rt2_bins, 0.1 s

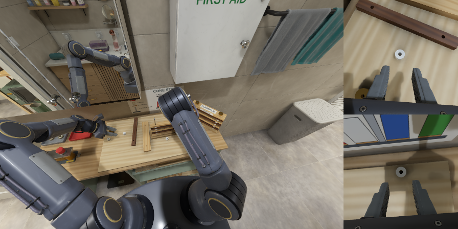R 636 -144 71, 42 0 -91, 0 -100 0, 35. L 529 281 75, 15 -56 -82, -97 -26 1, 34. Base. Camera 50 -14 743, 63 -13 -76, -20 -98 0

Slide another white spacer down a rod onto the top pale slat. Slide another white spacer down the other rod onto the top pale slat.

0 128 128 128 128 128 128 174 128 127 127 128 128 128 176 128 128 128
